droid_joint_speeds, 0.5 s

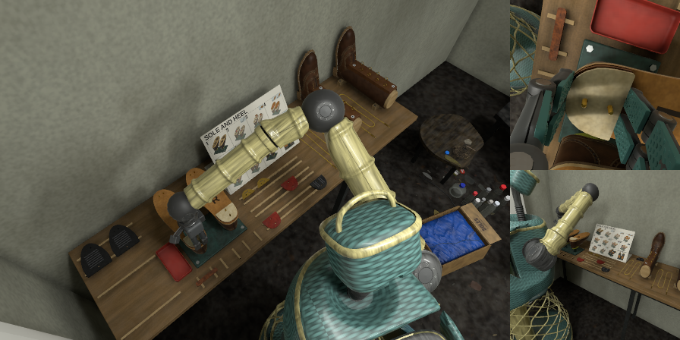R joints 128 -10 74 102 -54 -63 -11, 444 345 175, -1 1 -100, 94 33 0, 54. Torso joints 612. Base. Camera -57 279 1299, 51 -17 -84, -35 -94 -3

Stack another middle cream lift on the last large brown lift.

[0.00, 0.00, 0.00, 0.00, 0.00, 0.00, 0.00, 0.38, 0.000, 0.000, 0.000, 0.000]
